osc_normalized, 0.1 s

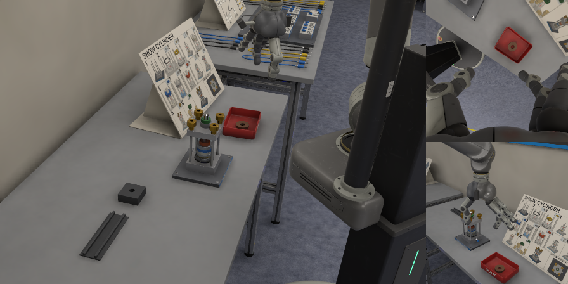R 469 31 255, 0 0 -100, 97 -23 0, 96, tips 0 -61 176, 30 124 157, 0 58 178, -30 125 157. Base. Camera -653 909 824, 72 -46 -51, -51 -86 6

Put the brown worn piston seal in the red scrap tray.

done
